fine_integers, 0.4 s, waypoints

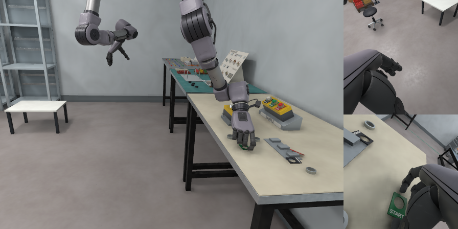R -4 -575 802, 0 0 -100, -83 -55 0, 30, tips 15 16 109, 24 77 110, 5 43 74, -11 40 66, -27 37 59. L 251 345 1023, 40 -8 -92, 49 -82 28, 96, tips 15 12 123, 26 -105 124, 5 -106 125, -16 -106 122, -40 -102 103. Base. Camera -839 -770 1211, 79 51 -34, 55 -83 4
-403,-57517,80177,-27686,14822,0,2982,1523,1552,10863,2368,7731,10989,500,4337,7377,-1130,3989,6566,-2700,3739,5935,25085,34467,102343,27783,8295,5393,9600,1502,1197,12309,2592,-10543,12444,500,-10620,12530,-1612,-10640,12166,-3973,-10204,10317,0,0,0

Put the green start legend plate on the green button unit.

-436,-57432,79957,-27703,14823,-9,2545,1523,1902,10863,2318,7331,10989,500,4339,7387,-1140,3988,6575,-2704,3740,5912,25079,34478,102343,27779,8300,5391,9600,1500,1195,12310,2592,-10540,12445,500,-10616,12531,-1612,-10642,12165,-3972,-10202,10318,0,0,0
